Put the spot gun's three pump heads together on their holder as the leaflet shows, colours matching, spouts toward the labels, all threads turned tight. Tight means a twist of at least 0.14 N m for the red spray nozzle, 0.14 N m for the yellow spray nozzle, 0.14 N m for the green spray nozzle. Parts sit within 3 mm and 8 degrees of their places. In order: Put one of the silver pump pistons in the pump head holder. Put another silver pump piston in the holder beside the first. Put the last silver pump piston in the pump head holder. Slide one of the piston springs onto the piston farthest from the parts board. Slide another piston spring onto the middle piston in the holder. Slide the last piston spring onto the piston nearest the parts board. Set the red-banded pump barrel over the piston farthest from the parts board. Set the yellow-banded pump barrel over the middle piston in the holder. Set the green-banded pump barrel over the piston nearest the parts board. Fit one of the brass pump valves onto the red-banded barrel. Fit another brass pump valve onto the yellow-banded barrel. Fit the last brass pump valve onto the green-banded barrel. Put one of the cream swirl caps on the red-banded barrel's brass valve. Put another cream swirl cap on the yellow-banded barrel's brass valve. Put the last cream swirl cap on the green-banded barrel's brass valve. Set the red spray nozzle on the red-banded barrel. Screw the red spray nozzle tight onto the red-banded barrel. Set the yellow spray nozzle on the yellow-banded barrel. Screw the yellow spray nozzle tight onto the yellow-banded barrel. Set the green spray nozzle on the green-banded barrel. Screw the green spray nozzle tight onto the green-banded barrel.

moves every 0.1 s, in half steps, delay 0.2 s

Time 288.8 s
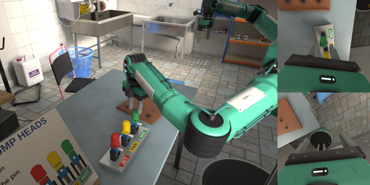C530 R606585565500600500566500575110e692547594 L500623424499600500571501429041e546583345

L513464485500470500500
L513474485498442500500
L513480483498428500500
L514482481500426500538
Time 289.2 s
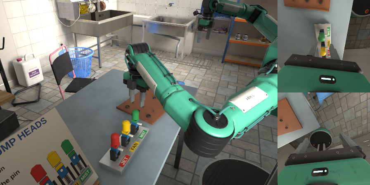C530 R606585565500600500566500575110e692547594 L502614422499600500581501442041e547581344

L516484480500424498500
L518486478500424498500
L519488476500424500500
L519488476500424500500
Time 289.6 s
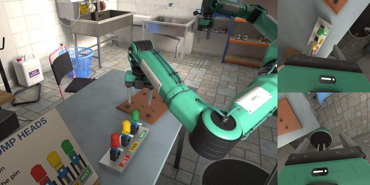C530 R606585565500600500566500575110e692547594 L505611418499600500600501496079e549580341

L519486476500426500500
L519486476498424500500
L519488476500424498500
L517488476500428498500
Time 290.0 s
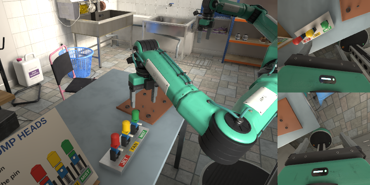C530 R606585565500600500566500575110e692547594 L508608412498600499586502552079e554577336

L516488480500438500500
L513490485500452500500
L509494492500474500500
hold
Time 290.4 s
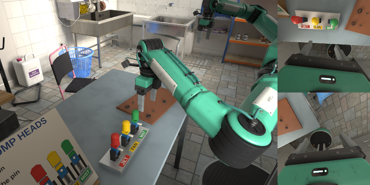C530 R606585565500600500566500575110e692547594 L512606407498600499549502587079e558575332

hold
hold
hold
hold
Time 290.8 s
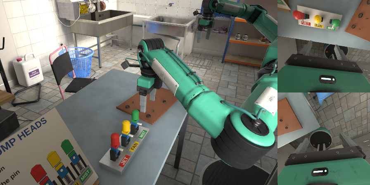C530 R606585565500600500566500575110e692547594 L512606407498600499543502590079e559574331

hold
hold
hold
hold
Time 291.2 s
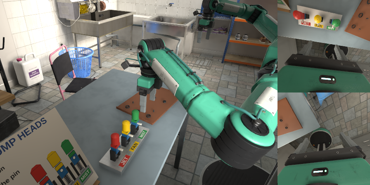C530 R606585565500600500566500575110e692547594 L512606407498600499543502590079e559574331

hold
hold
hold
hold
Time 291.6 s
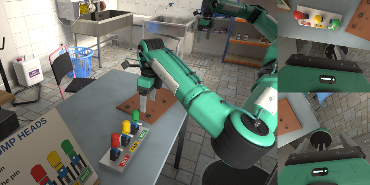C530 R606585565500600500566500575110e692547594 L512606407498600499543502590079e559574331

done
